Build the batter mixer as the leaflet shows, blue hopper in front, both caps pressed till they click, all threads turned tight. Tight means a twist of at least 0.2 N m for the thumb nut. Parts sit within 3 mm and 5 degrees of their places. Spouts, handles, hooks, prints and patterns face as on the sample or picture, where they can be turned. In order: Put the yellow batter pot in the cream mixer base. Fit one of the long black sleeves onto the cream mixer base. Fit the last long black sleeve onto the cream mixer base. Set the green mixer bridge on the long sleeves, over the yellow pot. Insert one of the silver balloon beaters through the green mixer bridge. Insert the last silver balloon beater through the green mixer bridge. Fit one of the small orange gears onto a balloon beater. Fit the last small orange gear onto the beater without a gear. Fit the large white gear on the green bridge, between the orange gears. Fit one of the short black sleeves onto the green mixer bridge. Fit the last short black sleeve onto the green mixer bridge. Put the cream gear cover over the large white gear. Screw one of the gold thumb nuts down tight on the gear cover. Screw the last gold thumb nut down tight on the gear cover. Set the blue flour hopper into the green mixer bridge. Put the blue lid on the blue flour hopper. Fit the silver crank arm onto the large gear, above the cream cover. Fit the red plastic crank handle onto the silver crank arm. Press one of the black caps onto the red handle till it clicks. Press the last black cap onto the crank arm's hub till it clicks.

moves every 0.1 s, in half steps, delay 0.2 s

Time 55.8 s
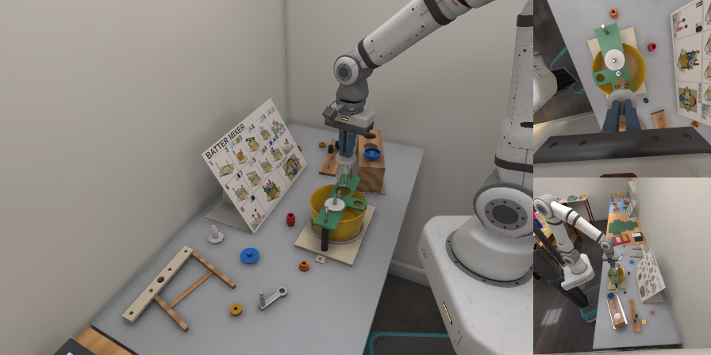C537 R548627439500600500421500562009e600513386

hold
hold
R501516498
R501536498
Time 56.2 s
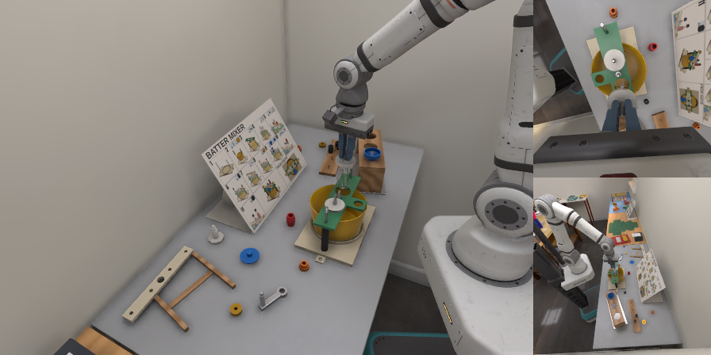C537 R548628439499600501421499562009e600513387

R500550500
R500556500
R502558501
R500560500
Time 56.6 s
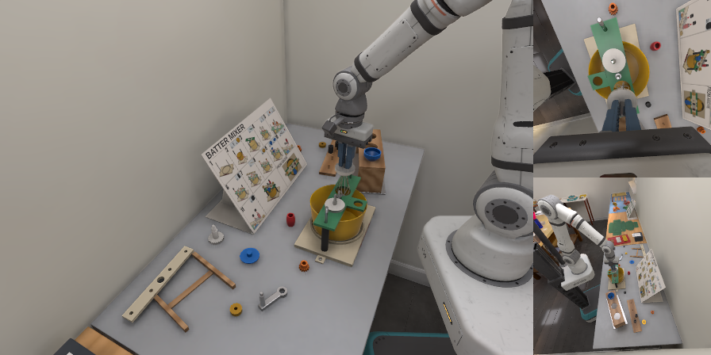C537 R548639439500600500421499562009e595515391

R500558500
R500552500
R501540498
R501526498
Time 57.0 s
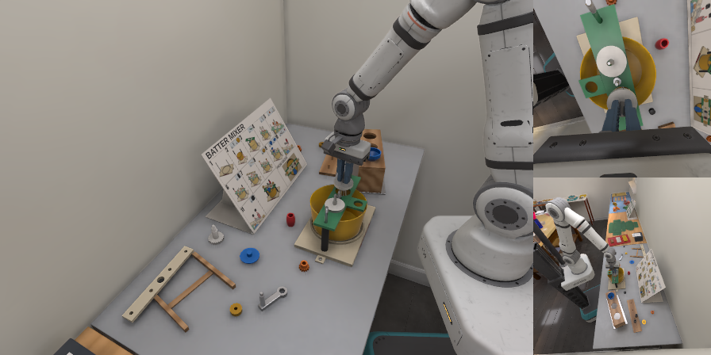C537 R548650439500600500421499562009e588518399

R500512500
R500506500500500500514
R500500500
hold
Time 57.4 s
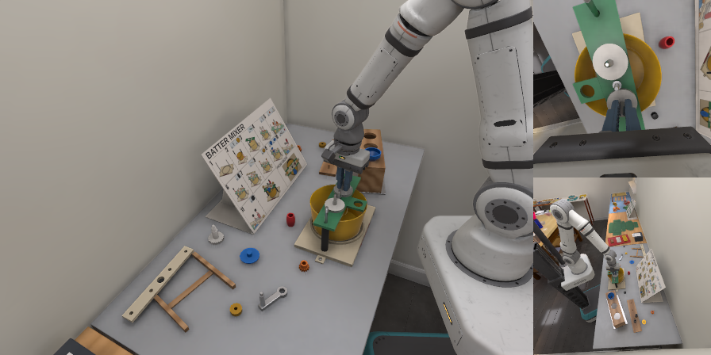C537 R548653439500600501422499562012e586519401

hold
hold
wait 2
R500468500
R497438508500502500500
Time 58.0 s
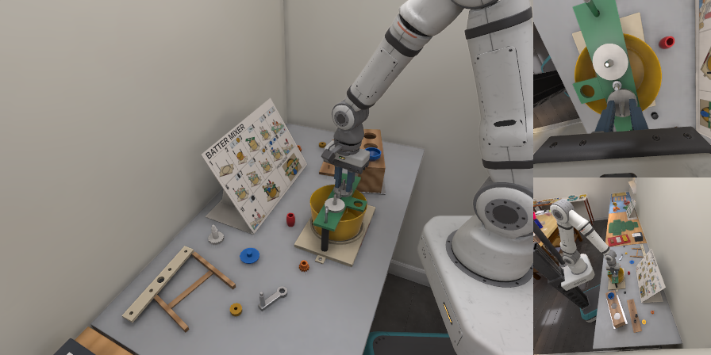C537 R548653439500600500421499562023e586519401

R489428544499508502500
R480440586497514501500
R471464616497520501500
R468484626496522502500
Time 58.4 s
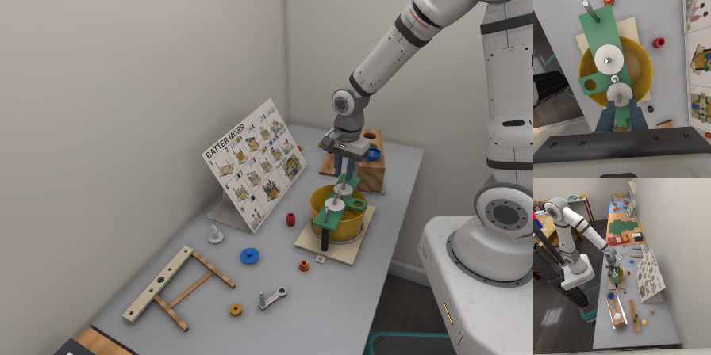C537 R545640448499600500425499566023e591518399

R468500631498524503500
R468512634498526503511
R468520631498526503500
R467524628499526504500
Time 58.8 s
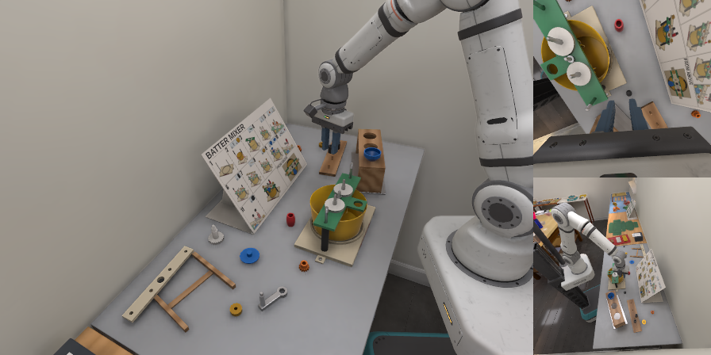C537 R540638472497600498436500577023e584526416

R467530628499528504500
R467534628499528504500
R468542626501526503500
R468548624501526503500
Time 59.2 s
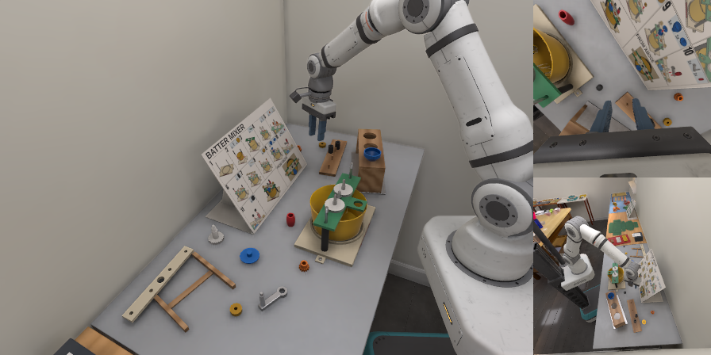C537 R532644503493600496454500589034e577542435

R469558619499526504500
R472568614501524506500
R475578599501522506500
R476586583501520503500
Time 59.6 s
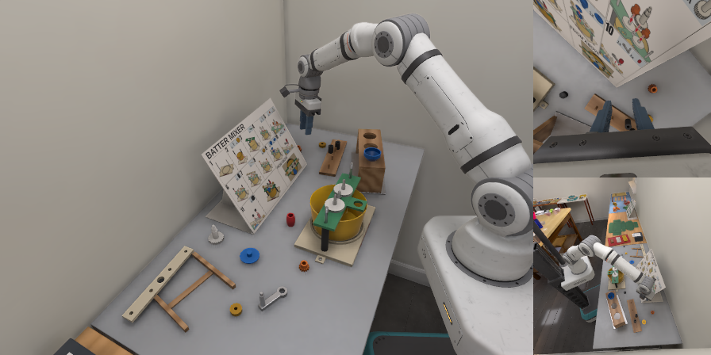C537 R527654526491600497470501595034e572568453

R483584556501514503500
R490576529502510501500
R496546509
R499520502502502501500
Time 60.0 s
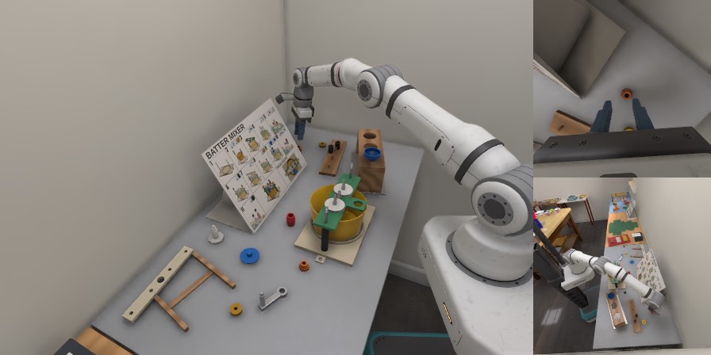C537 R523673542489599497482500598034e570595461

hold
hold
R497512501500512500500
R498524499500526500500
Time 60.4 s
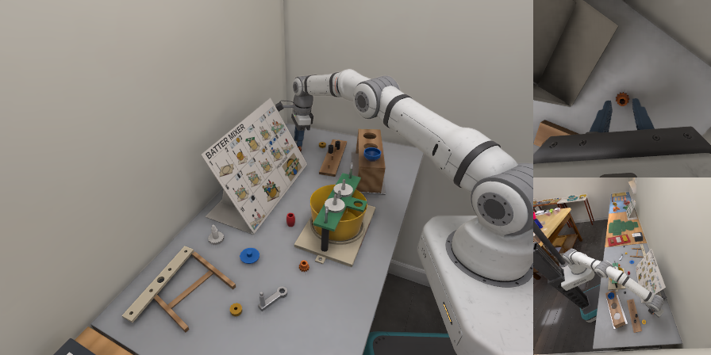C537 R523675542488599498483500599034e570597462

R500528500500532500500
R500522500502530501466
R500514500500518500500
R500506500
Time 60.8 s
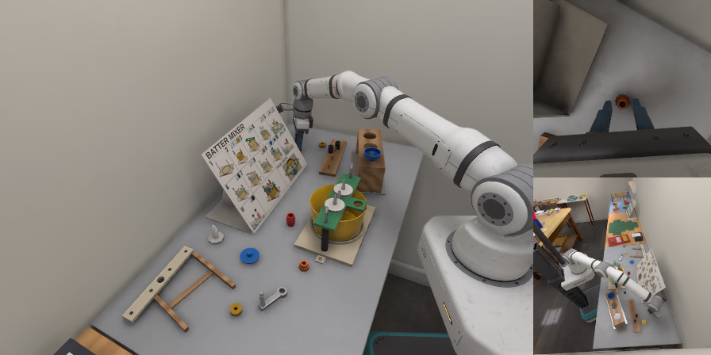C537 R523680542488599500501500600034e569597461

hold
hold
hold
hold
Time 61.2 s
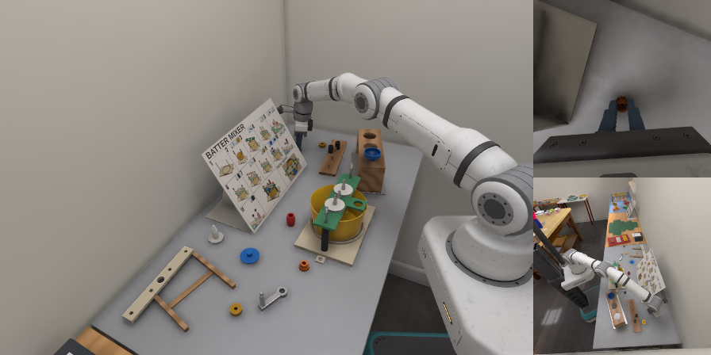C537 R522681542488599501506500600016e569597462

hold
R505472493500496500500
R509442484500490500500
R525418461500482500500
R541418434500476500500
